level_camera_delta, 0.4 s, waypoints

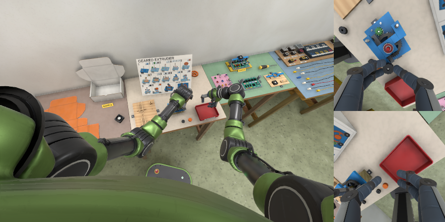R 274 833 480, -19 98 9, 88 21 -42, 33, tips 0 -26 146, 12 24 147, -12 24 147. L 120 848 475, -1 100 -2, 46 3 89, 16, tips 0 16 144, 12 -15 146, -12 -17 146. Base. Head 13 63. Camera 964, 0 89 45, 100 0 0

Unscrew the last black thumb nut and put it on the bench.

R500500500500500500499t500500500i500500500m500500500 L499500500500400500485t500486495i500509497m500510497 B500500500
